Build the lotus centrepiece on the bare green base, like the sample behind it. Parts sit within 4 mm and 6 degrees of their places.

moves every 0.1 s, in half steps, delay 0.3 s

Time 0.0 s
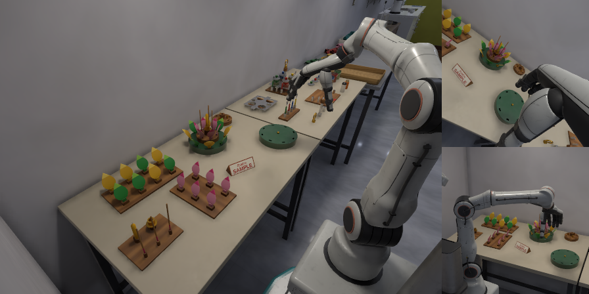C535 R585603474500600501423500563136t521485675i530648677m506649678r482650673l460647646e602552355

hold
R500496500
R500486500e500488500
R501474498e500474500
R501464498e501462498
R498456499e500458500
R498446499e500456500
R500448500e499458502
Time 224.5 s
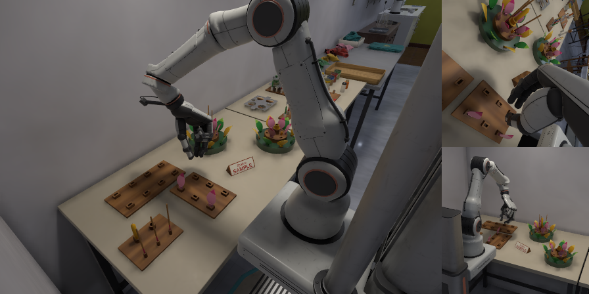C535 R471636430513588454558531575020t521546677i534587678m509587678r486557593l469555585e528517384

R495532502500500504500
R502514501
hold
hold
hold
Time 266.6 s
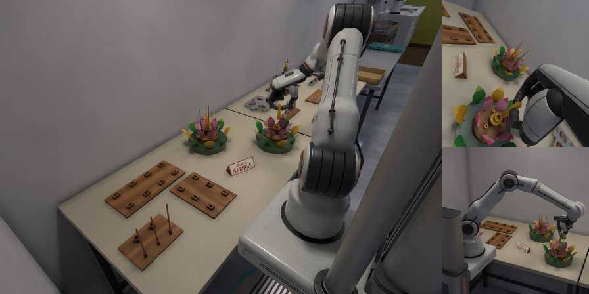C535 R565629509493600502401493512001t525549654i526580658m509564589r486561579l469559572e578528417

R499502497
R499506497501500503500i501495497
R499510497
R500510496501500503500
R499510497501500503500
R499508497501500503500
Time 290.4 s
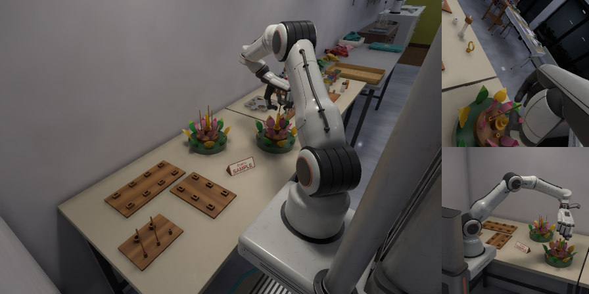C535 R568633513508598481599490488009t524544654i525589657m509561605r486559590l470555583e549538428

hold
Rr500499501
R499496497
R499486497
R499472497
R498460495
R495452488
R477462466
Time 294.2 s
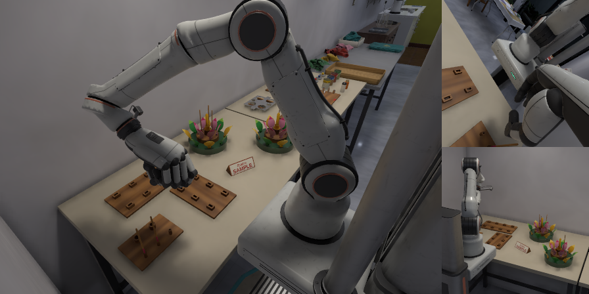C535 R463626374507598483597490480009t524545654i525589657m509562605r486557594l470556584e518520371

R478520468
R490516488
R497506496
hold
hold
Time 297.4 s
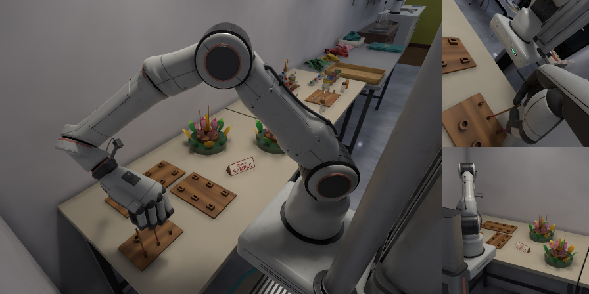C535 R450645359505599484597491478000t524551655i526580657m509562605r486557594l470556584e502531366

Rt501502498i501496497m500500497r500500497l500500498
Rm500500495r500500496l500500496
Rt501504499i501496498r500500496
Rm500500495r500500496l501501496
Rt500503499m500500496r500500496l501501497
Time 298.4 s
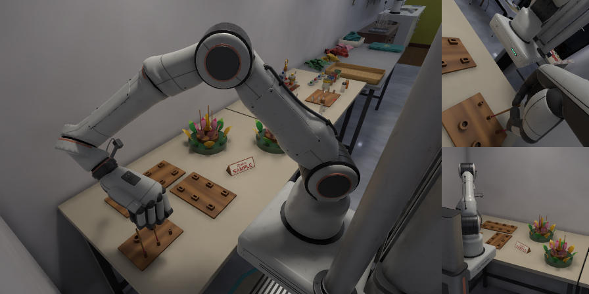C535 R450645359505599484597491478000t524553654i527575657m509562596r486557586l470557577e502531366

R504488505497500501500
R503484504497500501500
R502482501
R502486501
hold
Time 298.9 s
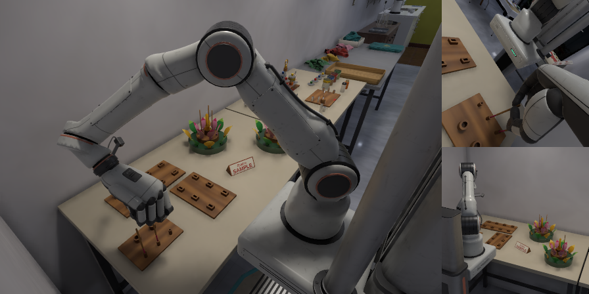C535 R450643360505598482597491478000t524553654i527575657m509563594r486559584l469558576e503531367

hold
hold
R503484499
R505470503
R517464516500508500500
R531468532500520500500
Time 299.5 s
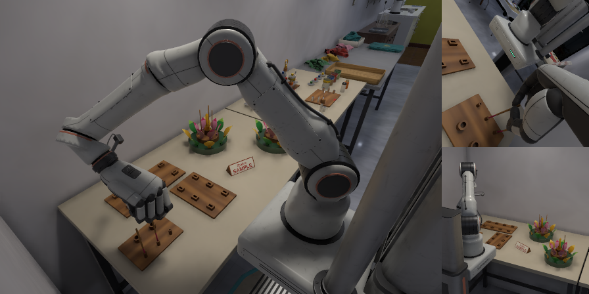C535 R450641360505598482597491478000t524553654i527575657m509563594r486559584l469558576e504530367

R546476554500532500500
R560484570498540499500
R571488580498546499500
R574488582498550499500
R574488582499550497500
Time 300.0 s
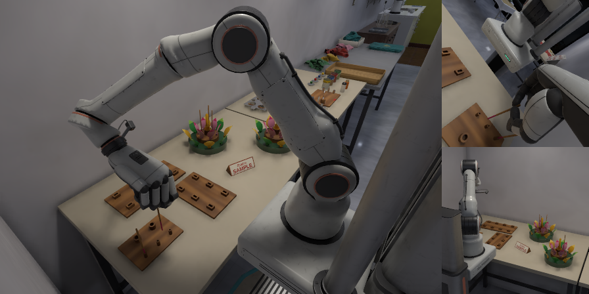C535 R456634367502598481593492465000t524553654i527575657m509563594r486559584l469558576e511524371

R573488584501548498500
R573488584501546498500
R576490583501546498500
R576490583501546498500
R575490585501544498500
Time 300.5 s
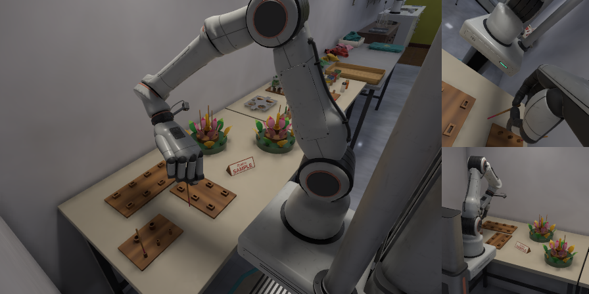C535 R474631389493598481568491427000t524553654i527575657m509563594r486559584l469558576e529516381

R576490588501544498500
R575490585501542498500
R575488585501540498500
R574490587501538498500
R574490587501536498500
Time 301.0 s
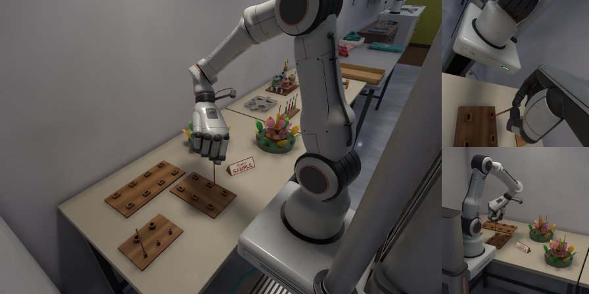C535 R493629412485598484531489405000t524553654i527575657m509563594r486559584l469558576e543513386

R576490588501536498500
R574490587501534498500
R576490588502530496500
R575490589504528497500
R573490588503526499500
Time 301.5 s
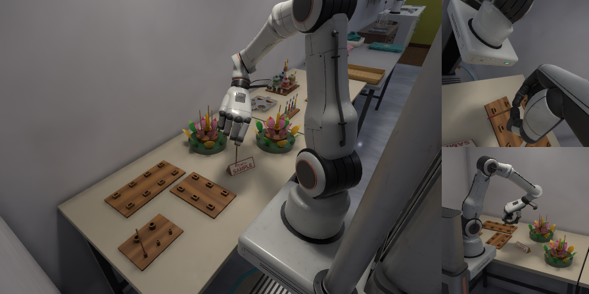C535 R515625439480597490491488401000t524553654i527575657m509563594r486559584l469558576e554514395

R575490589501524498500
R575490589502522496500
R575490589504520497500
R573490588503518499500
R573490588503516499500
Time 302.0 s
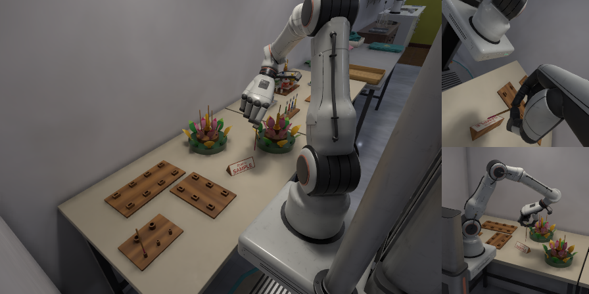C535 R534623461478597494468488406000t524553654i527575657m509563594r486559584l469558576e560518405

R572492590503516499500
R568492586501516498500
R564494581502516496500
R558498574504514497500
R552504564504512497500
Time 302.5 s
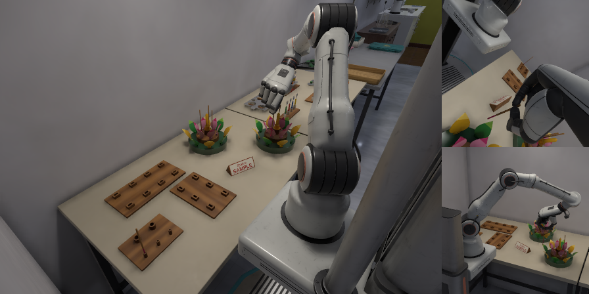C535 R554620485478597498452487413000t524553654i527575657m509563594r486559584l469558576e570529420

R532516542503508499500t501503499i500497499
R512522520
R500516504
R497504501
hold
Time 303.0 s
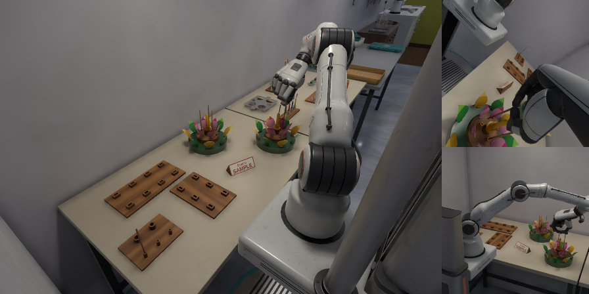C535 R569621503478598500441487420000t524553654i527575657m509563594r486559584l469558576e578544433

R498498499503500499500
hold
hold
hold
hold
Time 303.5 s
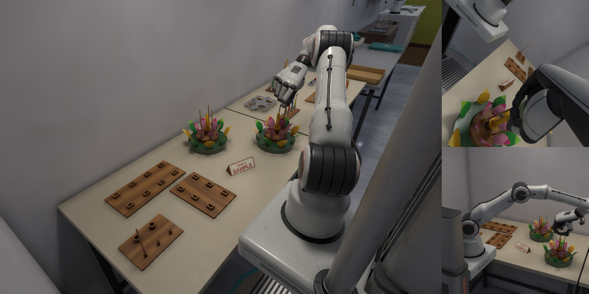C535 R569623504479598502441488420000t525553655i526575657m509563594r486559584l469558576e578545433

R497498496
hold
R498498495
hold
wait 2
R499500497
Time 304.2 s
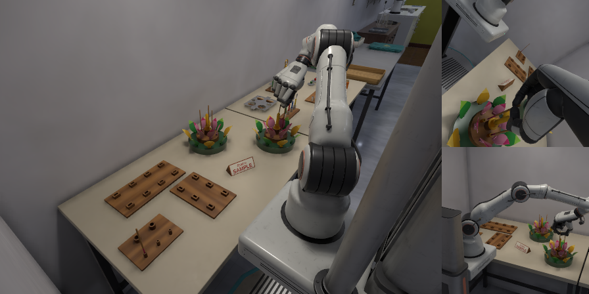C535 R569623504479598502441489420000t525553655i526575657m509563594r486559584l469558576e578544433

R499506497
R499508497
R499510497498500499500
R499508497
R499508497
R499506497
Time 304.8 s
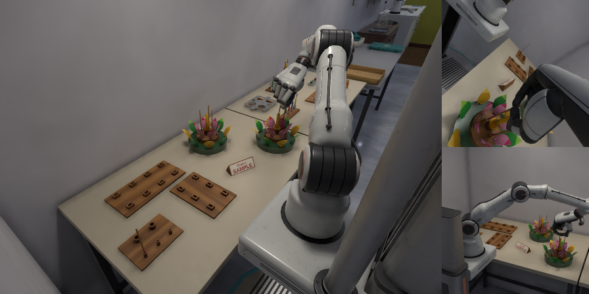C535 R569625504479598502441489420000t525553655i526575657m509563594r486559584l469558576e578545433

R499506497
R499504497
R499504497
hold
hold
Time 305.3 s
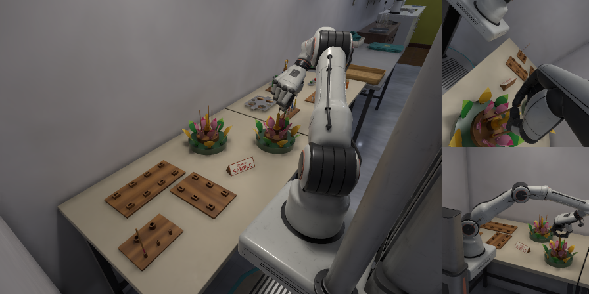C535 R569627504479598501441488420000t525553655i526575657m509563594r486559584l469558576e578545434

R499500497
R499502497
R499498497
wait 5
R501488498
R501478498503500499500
R501474498
R501478498
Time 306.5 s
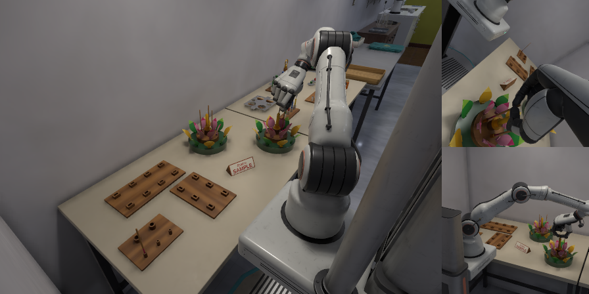C535 R569628504479598501441488420000t525553655i526575657m509563594r486559584l469558576e578546434

R501488498
hold
hold
R499500497
R499504497
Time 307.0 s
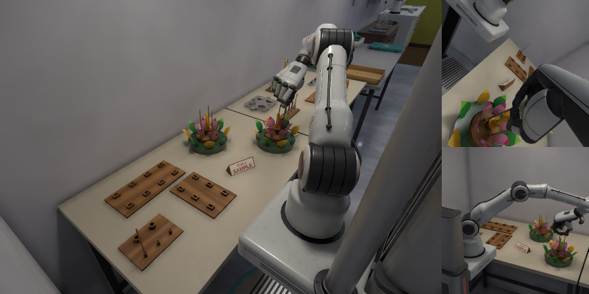C535 R569623504480598502441490420000t525553655i526575657m509563594r486559584l469558576e578544432

R499508497
R499510497
R499508497
R499508497
R499508497
R499508497
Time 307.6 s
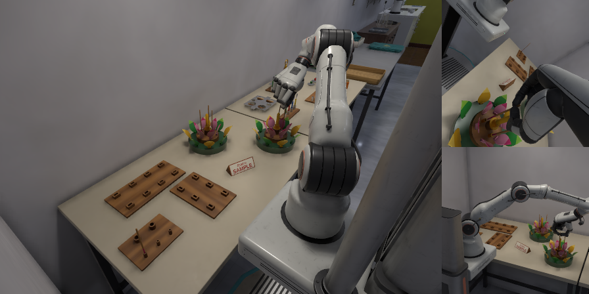C535 R569625504479598502441489420000t525553655i526575657m509563594r486559584l469558576e578544433

R499504497500500500500
R499502497
R499502497
hold
R499500497
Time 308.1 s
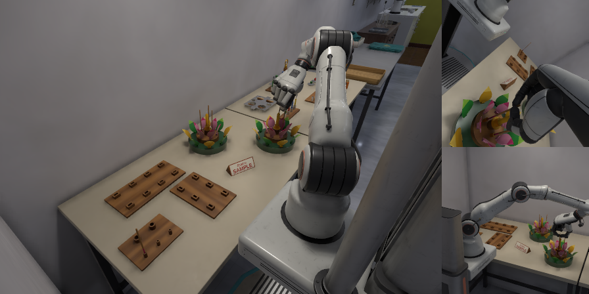C535 R569627504479598502441489420000t525553655i526575657m509563594r486559584l469558576e578545433

R499500497
R499502497
hold
R501502498
R501502498
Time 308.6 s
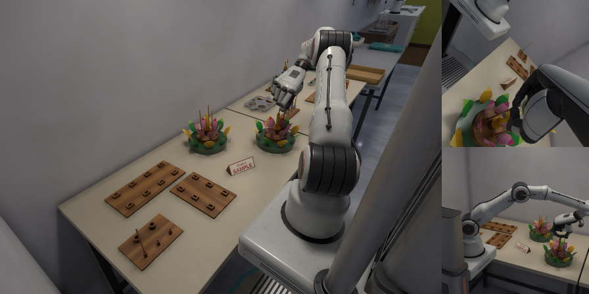C535 R569628504479598502441489420000t525553655i526575657m509563594r486559584l469558576e578545433

R499502497
R499504497
R500506496
R498508495
R497508494
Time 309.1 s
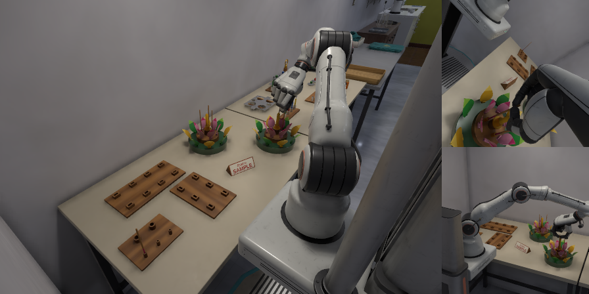C535 R569629504479598502441489420000t525553655i526575657m509563594r486559584l469558576e578545434

R496506495
R498504495
R498504495
R499504497
R499504497
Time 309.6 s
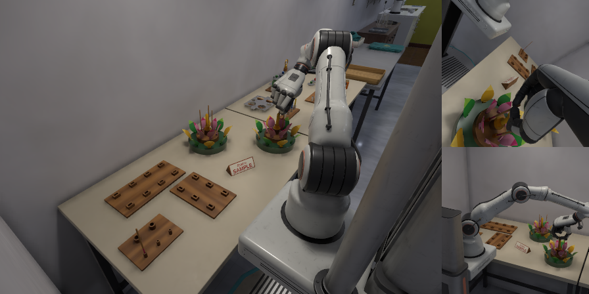C535 R568632503479598502441489420000t525553655i526575657m509563594r486559584l469558576e578545433

hold
R499498497
hold
hold
hold
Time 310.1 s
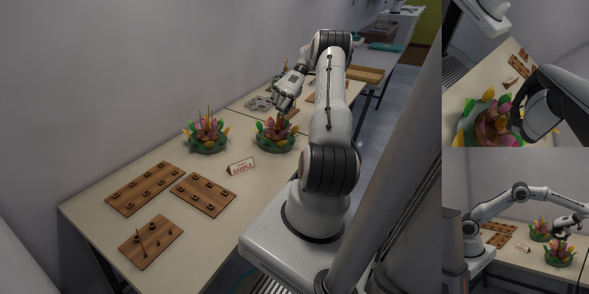C535 R568633503479598502441489420000t525554654i526575657m509563594r486559584l469558576e578545433

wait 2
Rt500502499
Rt500501500i500499500
Rt500499500i500501500
Rt500498500i500502500
R501498498t500497500i500503500
Rt500495500i499507500m500500502r500499502l500499502
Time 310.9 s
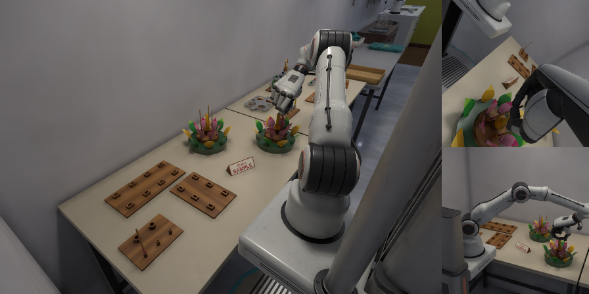C535 R568633503479598502441489420000t525554655i526575657m509563594r486559584l469558576e578545433

Rt500491500i498512499m500498505r500500503l501498504
R499498497m500498506r500500503l501498504
Rt500496500i499507500m500498506r500500503l501498504
Rm500499504r500500503l501499503
Rm500500503r500500503
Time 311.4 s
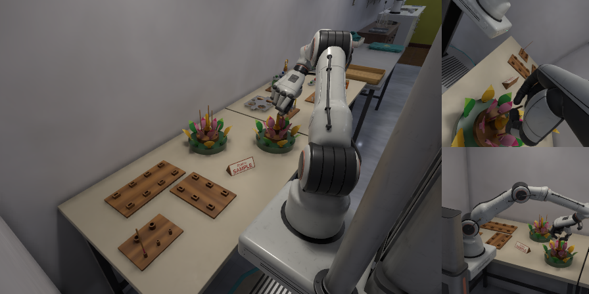C535 R568633503479598502441489420005t525547655i525585656m509562597r486558586l469556579e578545434

Rm500501503r500500503l501500502
Rr500500503l500500502
Rm499501502
Rr500499502l500501501
hold
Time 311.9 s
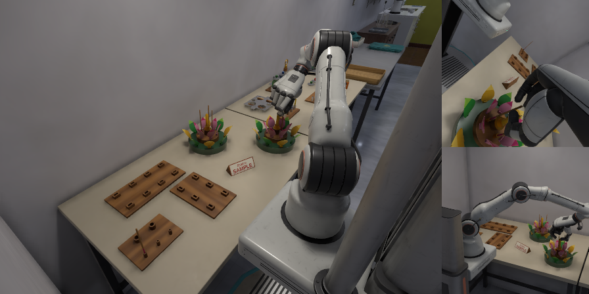C535 R568632503479598502441489420009t525544655i525589657m509561604r486558592l470555584e578545434

Rm500501501r500499501
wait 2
R499482497i500499500
R499466497
R500454496500496500500
R502454492500488500500
R501464485500468500500
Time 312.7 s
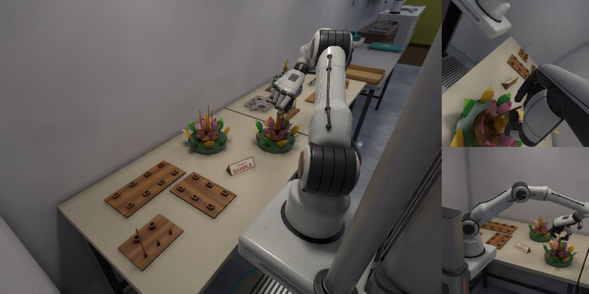C535 R568629503479598502441489420010t525545655i525589657m509562605r486557594l470556584e578544433

R501478476498448499500
R502490471498436499500
R501494469498432499500
R500496466499430497500
R502496467497428496500
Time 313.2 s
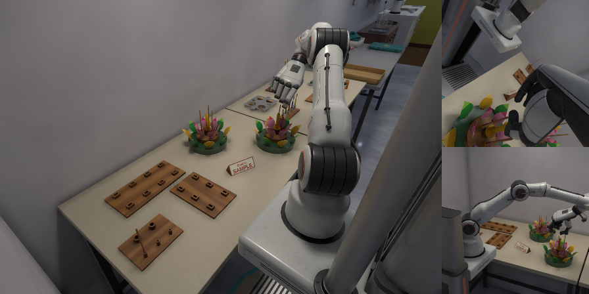C535 R569621499479598497466490407009t525545655i525589657m509562605r486557594l470556584e575544433

R502492470497428496500
R502492474496428498500
R500492478498428499500
R502494483499428497500
R501492489499428497500
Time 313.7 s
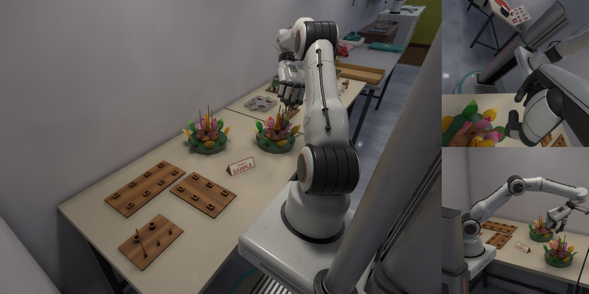C535 R570619492486598486529491405009t525545655i525589657m509562605r486557594l470556584e565539430

R501492494499428497500
R502492501501428498500
R501490507501428498500
R500490513501428498500
R500490518501428498500
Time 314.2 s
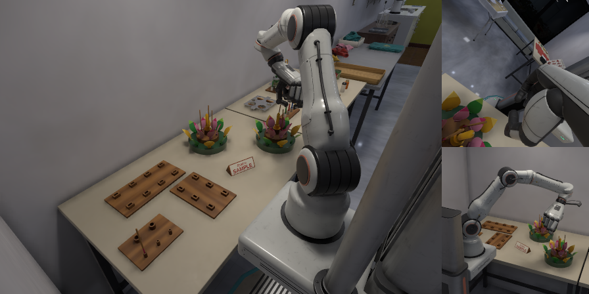C535 R572618489498598480582490444009t525545655i525589657m509562605r486557594l470556584e556529420

R501492523503428499500
R501492528502428501500
R500492530502428501500
R500492530502428501500
R500496525504434500500
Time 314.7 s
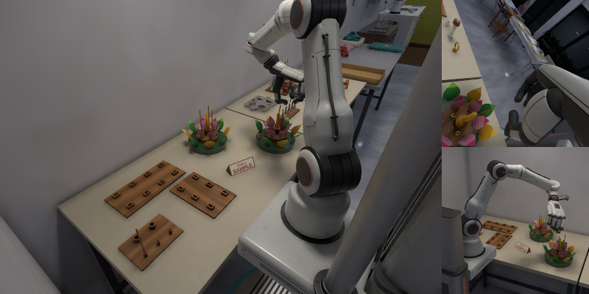C535 R573616494511598483599490507009t525545655i525589657m509562605r486557594l470556584e554519405

R502500522504444500500
R501508514504462502500
R501516507502478501500
R501514503
R500506500
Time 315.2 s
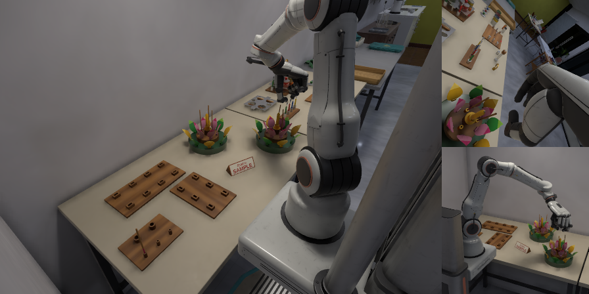C535 R573615502519598492578490562009t525545655i525589657m509562605r486557594l470556584e557512391

R499500497502500501500
hold
R498500499
R489514499500500496500
R480530499500500491500
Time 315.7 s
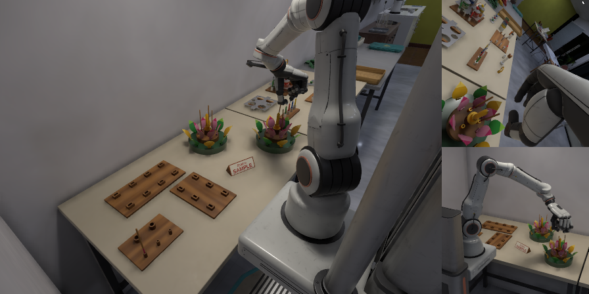C535 R574618503519598493575490565009t525545655i525589657m509562605r486557594l470556584e557512390

R480546499501500489500
R487552500
R496550498499500497500
R501540498
R501522498
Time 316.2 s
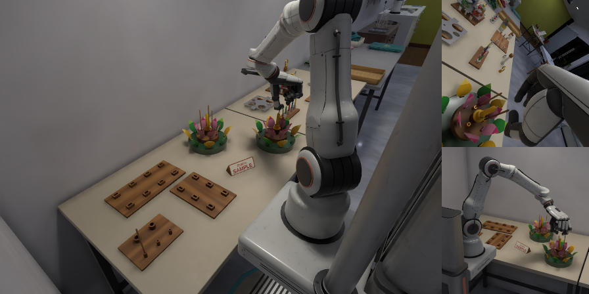C535 R570625503524597493574486565009t525545655i525589657m509562605r486557594l470556584e555514394

R501506498
hold
Rt500502500i500497500
Rt500505500i501494500
hold
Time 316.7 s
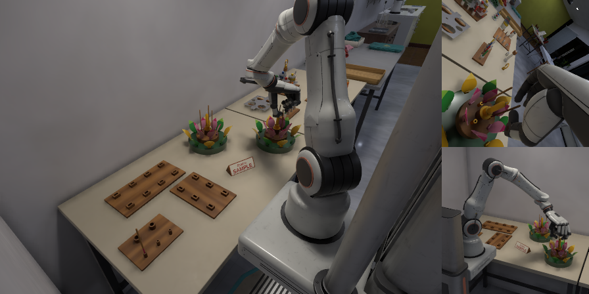C535 R570632503525597493574486565009t525545655i525589657m509562605r486557594l470556584e554516399

Ri501494499
Rt500502500i501494499
Rt500502500i500495500
Rt500503500i500495500
Rt500504500i500495500
